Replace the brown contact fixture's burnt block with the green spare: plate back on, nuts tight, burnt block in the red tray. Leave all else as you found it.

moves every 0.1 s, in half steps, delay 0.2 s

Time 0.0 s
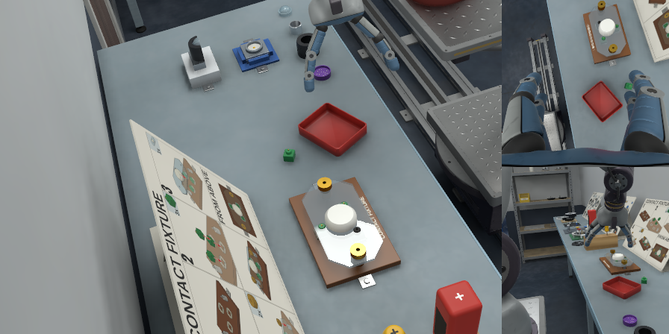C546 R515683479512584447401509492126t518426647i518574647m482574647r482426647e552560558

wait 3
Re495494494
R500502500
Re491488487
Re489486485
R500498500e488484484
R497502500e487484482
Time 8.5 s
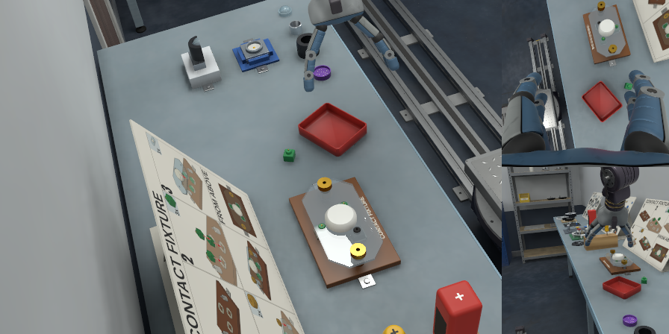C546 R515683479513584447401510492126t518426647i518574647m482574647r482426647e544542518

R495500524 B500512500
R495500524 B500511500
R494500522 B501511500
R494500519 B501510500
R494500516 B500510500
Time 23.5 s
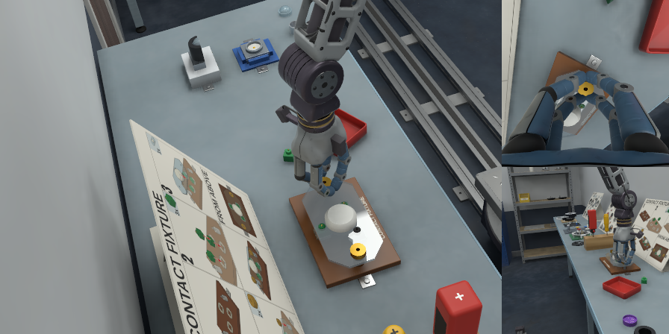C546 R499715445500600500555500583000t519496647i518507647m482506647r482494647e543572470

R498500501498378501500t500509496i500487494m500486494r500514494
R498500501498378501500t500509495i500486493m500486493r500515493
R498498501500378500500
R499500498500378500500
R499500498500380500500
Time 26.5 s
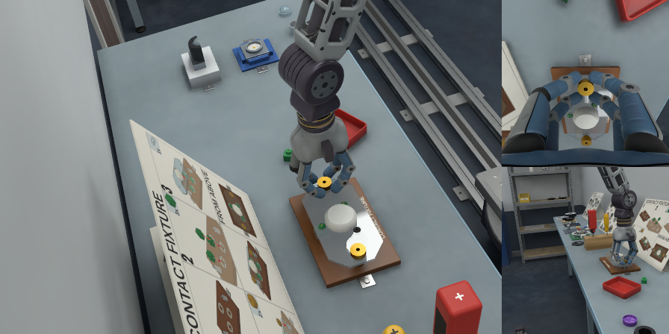C546 R499715445500600500596500529012t519486647i518514646m482514646r482486646e543572470

R500500500500596500500
R500500500500618500500
R500500500500620500500
R500500500500620500500
R500498500500622500500
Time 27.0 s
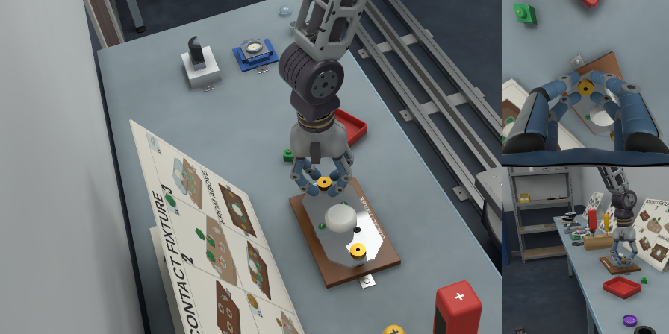C546 R499715445500600500596500471014t519485647i518515646m482515646r482485646e543572470

R500500500502622499500
R500500500502622499500
R500500500500622500500
R500500500500622500500
R500500500500622500500
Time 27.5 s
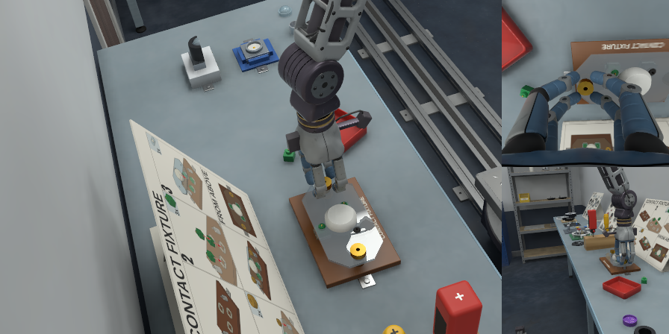C546 R499715445500600500516500401014t518485647i518515646m482515646r482485646e543572470

R500500500500620500500
R500500500500620500500
R500500500500622500500
R500500500500622500500
R500500500500622500500
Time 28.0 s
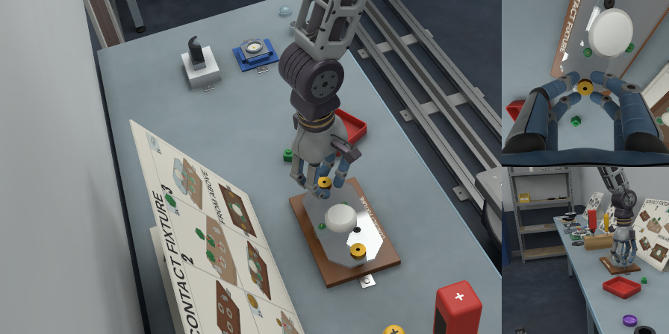C546 R499715445500600500412500452014t518485647i518515646m482515646r482485646e543572470

R500500500500622500500
R500500500500620500500
R500500500500620500500
R500500500500622500500
R500500500502622499500
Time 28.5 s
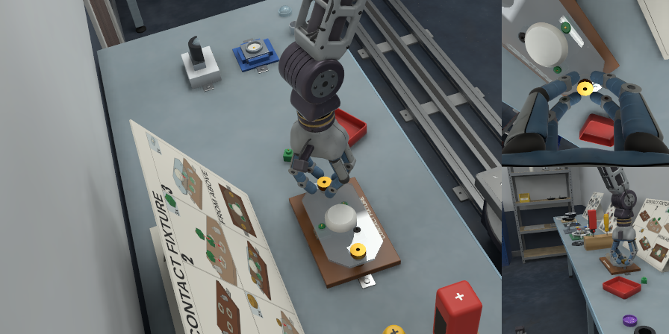C546 R499715445500600500419500558014t518485647i518515646m482515646r482485646e543571470

R500500500502622499500t500502500i500499500m500499500r500501500
R500500500500622500500t500506500i500496500m500496500r500504500
R500500500500622500500m500496500
R500500500500620500500t500506500i500495500m500495500r500504500
R500500500500612500500t500505500i500495500m500495500r500505500
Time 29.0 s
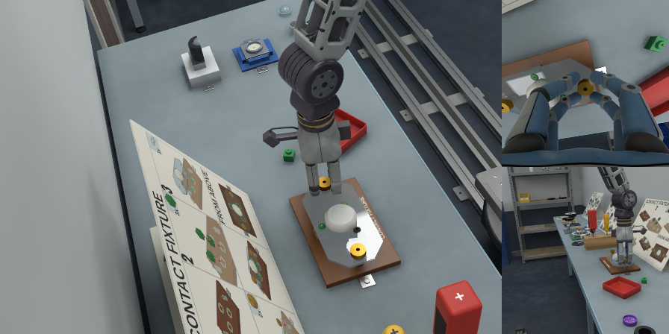C546 R499715445500600500507500600011t519487647i518514646m482514646r482486646e543571470

R500500500500572500500t500505500i500495500m500495500
Ri500495500m500495500r500505500
R500500500502504499500i500495500m500500499r500505500
Rt500505498i500494498m500494498r500505498
Rt500509496i500489495m500488495r500510495
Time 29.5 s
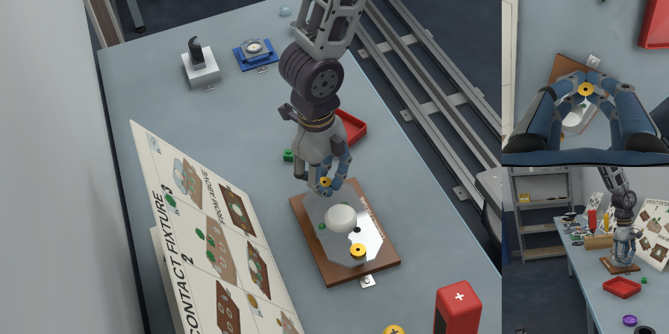C546 R499715445500600499574500567000t519494647i518508647m482508647r482492647e543571470

R500500500500492500500t500510495i500487493m500486494r500512494
R500500500500450500500t500510495m500487494
R500500500498406501500
R500498500498384501500
R498498501500378500500t500510495i500486493m500487494r500512494
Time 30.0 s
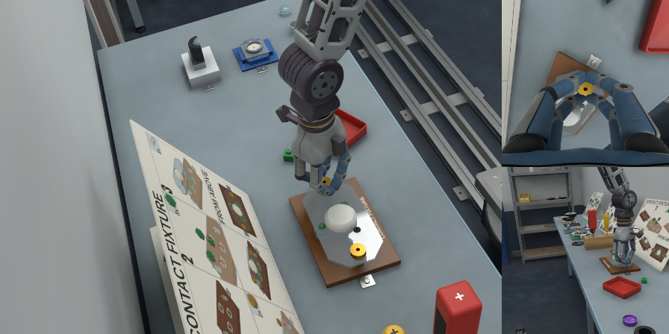C546 R499715445500600500563500577000t519496647i518507647m482506646r482494646e543572470

R498500501500378500500
R499500498500378500500
R499498498498378501500
R500498500498380501500
R498498501500380500500
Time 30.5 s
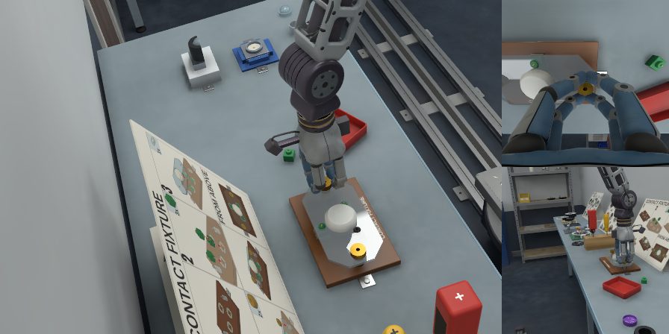C546 R499715445500600500460500592000t519496647i518507646m482505646r482494646e543572470

R497500500500378500500
R499500498500378500500
R500498500500378500500
R500498500500378500500
R500500500499380498500
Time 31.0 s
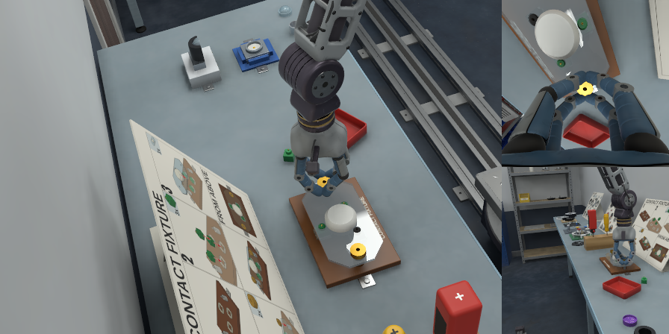C546 R499715445500600500400500504000t519496646i518507646m482505646r482494646e543571470

R500500500499380498500
R500500500500378500500
R500498500500378500500
R500498500500378500500
R500500500500378500500
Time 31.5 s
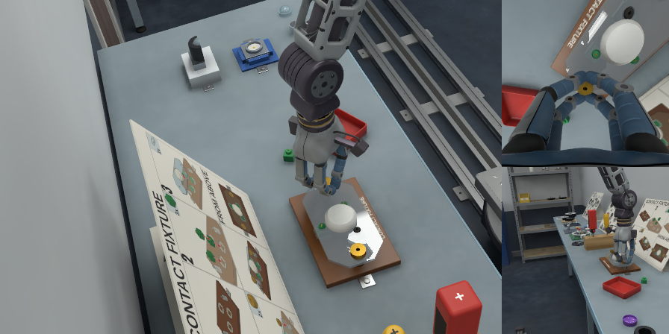C546 R499715445500600500463500407000t519496646i518507646m482505646r482494646e543571470

R500500500500378500500
R500500500500380500500
R500500500500380500500
R500500500500378500500
R500500500500378500500
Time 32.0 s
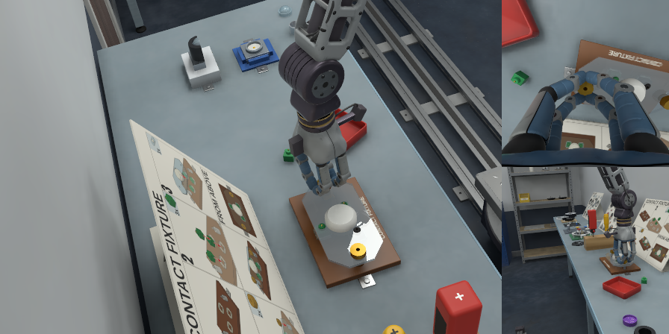C546 R499715445500600500559500419000t519496646i518507646m482505646r482494646e543571470

R498500501500378500500
R498500501500386500500t499509496i500486494m500488494
R500500500500428500500t499504497i500491496m500493496r500508496
R500500500500472500500t499496499i500501498m500503499r500498499
Rt500490500i500507500m500509500r500492500
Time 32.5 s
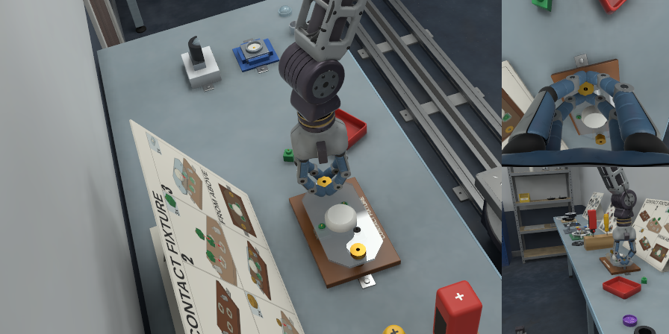C546 R499715445500600500599500516000t519496646i518507646m482505646r482494646e543571470

Rt500491501i500508501m500509501r500492501
Rt500493501i500507501m500508501
Rm500504501r500497501
R500500500500508500500t500499500i500501500m500501500
R500500500500548500500
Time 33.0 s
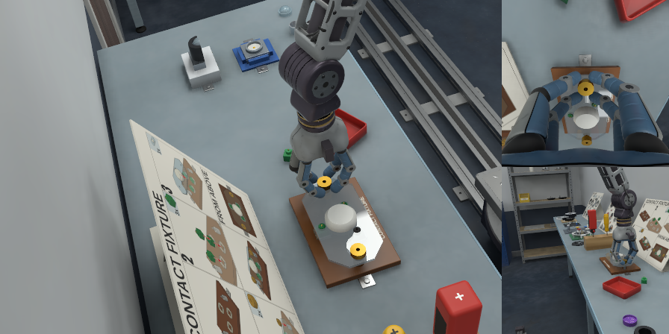C546 R499715445500600500596500528012t519486647i518514647m482514646r482487646e543571470

R500500500500594500500
R500500500500618500500
R500500500500622500500
R500500500500622500500
R500498500500620500500
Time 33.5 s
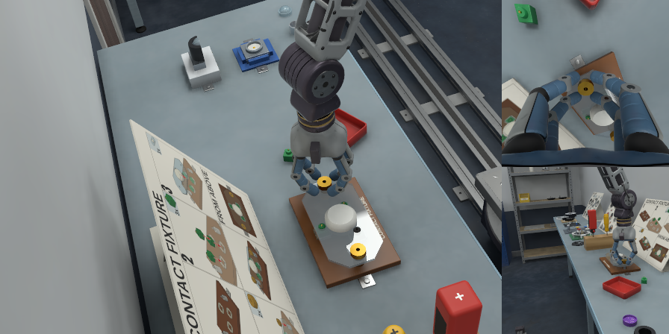C546 R499715445500600500596500471014t519485647i518515647m482515646r482486647e543571470

R500498500500620500500
R500500500500622500500
R500502500500622500500
R500500500500622500500
R500500500500622500500
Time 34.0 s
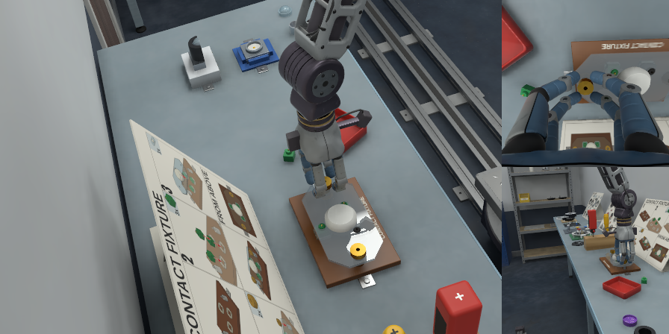C546 R499715445500600500516500401014t519485647i518515647m482515646r482486647e543571470

R500500500500622500500
R500500500500620500500
R500500500500620500500
R500500500500622500500
R500500500500622500500
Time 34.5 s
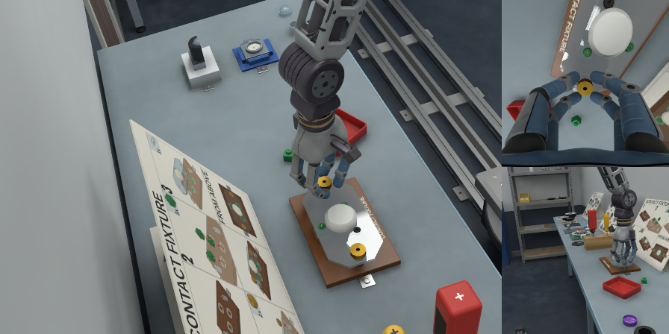C546 R499715445500600500418500443014t519485647i518515647m482515646r482486647e543571470

R500500500500622500500
R500500500500622500500
R500500500500622500500
R500500500500620500500
R500500500500620500500
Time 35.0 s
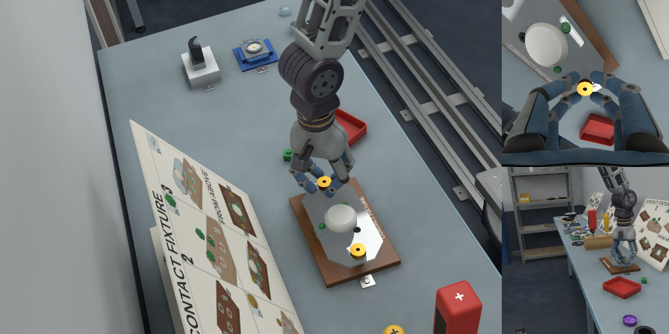C546 R499715445500600500413500550014t519485647i518515647m482515646r482486647e543571470

R500500500500622500500t500502500i500498500m500499500r500502500
R500500500500622500500t500505500i500495500m500496500r500505500
R500500500502622499500t500505500r500506500
R500500500502622499500t500505500i500495500m500495500r500506500
R500500500501612502500t500505500i500495500m500495500r500506500
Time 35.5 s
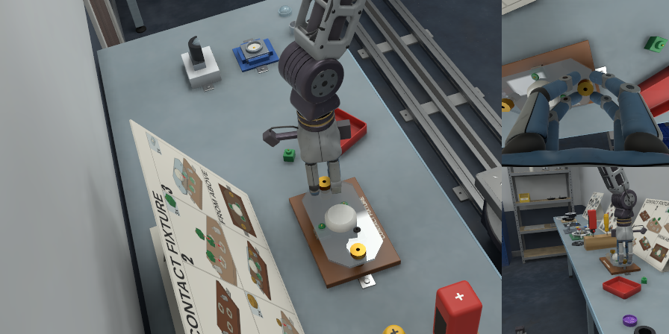C546 R499715445500600500507500600010t519487647i518513647m482514646r482487647e543571470

R500500500501570502500t500505500i500495500m500495500r500501500
R500500500500526500500t500504500i500495500m500495500
Rt500503499i500497499m500497499r500504499
Rt500506497i500491496m500492496r500511496
R499500498500492500500t500510496i500487494m500488494r500515494
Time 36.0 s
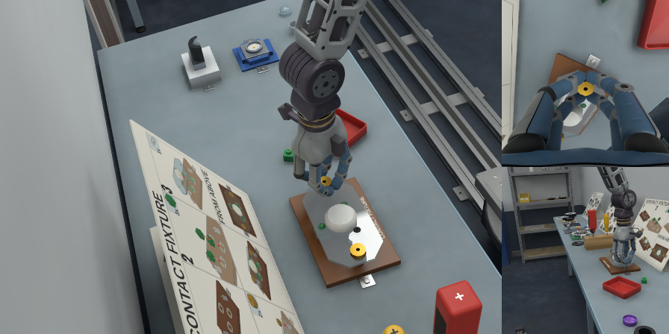C546 R499715445500600500574500567000t519494647i518507647m482508647r482493647e543571470

R500500500500450500500t500508496i500489495m500490495r500512495
R500500500500406500500t500507497m500490496
R500500500500384500500
R498500501500380500500t500507496i500488494m500489495r500512494
R498498501500378500500t500508496i500487494m500488495r500513494
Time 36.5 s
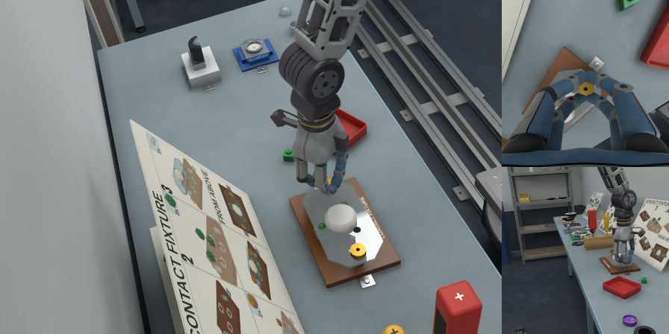C546 R499715445500600500546500589000t519495647i518507647m482507646r482495647e543571470

R498498501500378500500t500509495i500486493m500486494r500515493
R500500500500378500500
R500500500500378500500
R497500500499378498500
R497498500499380498500
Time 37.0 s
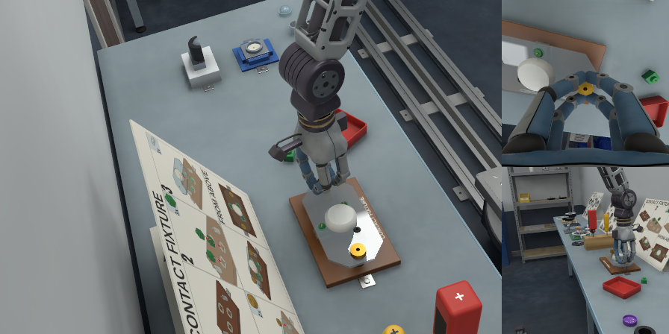C546 R499715445500600500441500580000t519495646i518506647m482506646r482495647e543571470

R500498500498380501500
R500500500498378501500
R499500498500378500500
R500500500500378500500
R500498500500378500500
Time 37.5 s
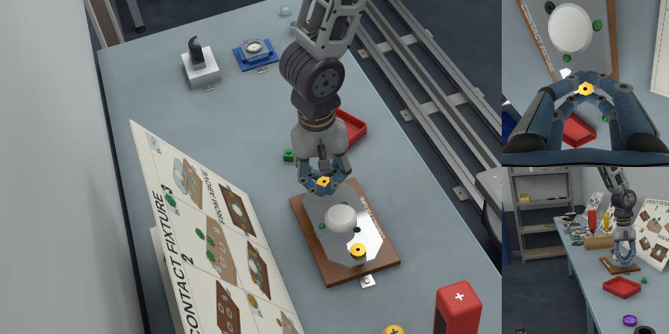C546 R499715445500600500402500482000t519495646i518506646m482506646r482495647e543571470

R500500500500380500500
R500500500500380500500
R500500500500378500500
R500500500500378500500
R500500500500378500500
